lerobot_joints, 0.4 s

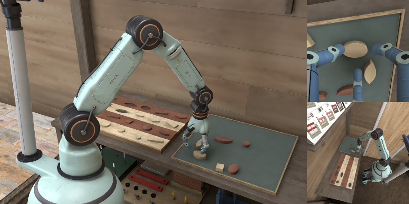R joints 35 32 110 9 33 -94, 370 -269 63, 0 1 -100, 62 79 1, 54, tips 0 -35 147, 30 18 146, -30 17 146. Torso joints 286. Base. Camera -700 -723 904, 75 47 -48, 52 -86 -3
{"j1.pos": 35.0, "j2.pos": 31.7, "j3.pos": 109.9, "j4.pos": 8.8, "j5.pos": 33.0, "j6.pos": -94.1, "grip.pos": 38, "thumb_x.pos": 0.0, "thumb_y.pos": -34.8, "thumb_z.pos": 147.1, "index_x.pos": 30.5, "index_y.pos": 17.6, "index_z.pos": 146.5, "middle_x.pos": -30.4, "middle_y.pos": 17.5, "middle_z.pos": 146.4, "t1.pos": 285.8, "forward.pos": 0.0, "left.pos": 0.0, "turn_left.pos": 0.0}

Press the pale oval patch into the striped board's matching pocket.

{"j1.pos": 35.3, "j2.pos": 35.5, "j3.pos": 109.2, "j4.pos": 8.7, "j5.pos": 29.4, "j6.pos": -95.0, "grip.pos": 38, "thumb_x.pos": 0.0, "thumb_y.pos": -34.9, "thumb_z.pos": 147.1, "index_x.pos": 30.1, "index_y.pos": 17.3, "index_z.pos": 146.4, "middle_x.pos": -30.1, "middle_y.pos": 17.4, "middle_z.pos": 146.3, "t1.pos": 285.8, "forward.pos": 0.1, "left.pos": 0.0, "turn_left.pos": 0.0}
